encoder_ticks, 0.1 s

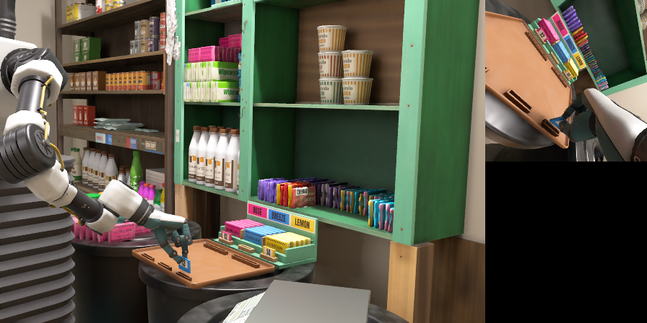R joints -47 45 117 -38 -46 75, 269 -435 696, 13 -39 -91, 95 -22 23, 0, tips 15 39 124, 17 55 125, 6 44 69, -9 40 61, -21 39 56. Torso joints 263. Base. Camera -635 -1417 1087, 75 65 -11, 66 -75 2
1519,2557,3381,1613,1522,2899,0,15,39,124,17,55,125,6,44,69,-9,40,61,-21,39,56,263,0,0,2048

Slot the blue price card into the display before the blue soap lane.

1555,2555,3410,1675,1488,2823,0,16,44,122,17,49,123,6,44,67,-9,40,59,-21,39,54,263,0,0,2048
